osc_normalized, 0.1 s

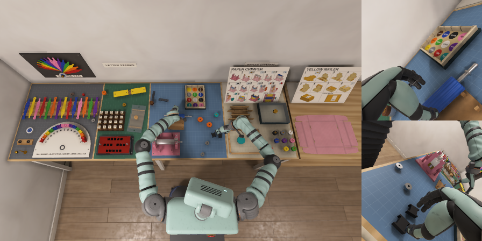R 543 -195 75, 0 0 -100, -3 100 0, 37, tips 13 14 104, 20 64 105, 5 64 106. L 693 129 76, 0 0 -100, -100 2 0, 51, tips 13 -8 104, 20 -71 105, 5 -71 105. Base. Camera 111 99 1420, 37 0 -93, 0 -100 0

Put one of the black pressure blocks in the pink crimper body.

[0.000, -0.001, -0.024, 0.001, 0.001, 0.007, 0.07, 0.000, 0.000, 0.000, 0.000, 0.000, 0.000, 0.000, 0.000, 0.000, 0.002, -0.002, -0.021, 0.000, 0.000, 0.000, -0.26, 0.000, 0.000, 0.000, 0.000, 0.000, 0.000, 0.000, 0.000, 0.000, 0.000, 0.000, 0.000]
